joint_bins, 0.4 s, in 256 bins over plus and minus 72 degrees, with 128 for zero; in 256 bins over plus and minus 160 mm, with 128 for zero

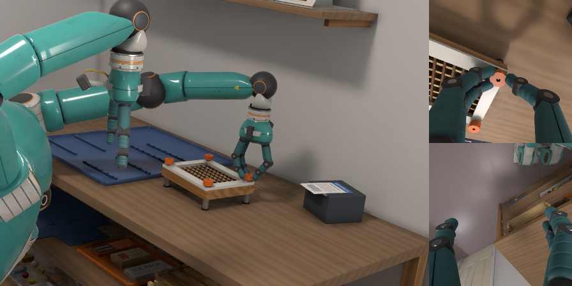R joints 67 142 2 108 -32 109 122, 292 -329 269, 0 0 -100, 0 100 0, 126, tips 0 -75 146, 12 74 147, -12 74 147. L joints 136 38 -85 38 -76 100 -15, 680 133 83, -1 0 -100, 71 -70 -1, 14, tips 0 15 145, 12 -15 146, -12 -17 146. Torso joints 307. Base. Camera 177 -1576 637, 22 94 -26, 97 -20 11

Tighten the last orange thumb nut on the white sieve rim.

128 128 128 128 128 128 128 255 128 128 128 128 128 128 128 128 128 127 129 132 131 125 129 46 1 128 128 128 128 128 128 128 128 128 128 128 128 128
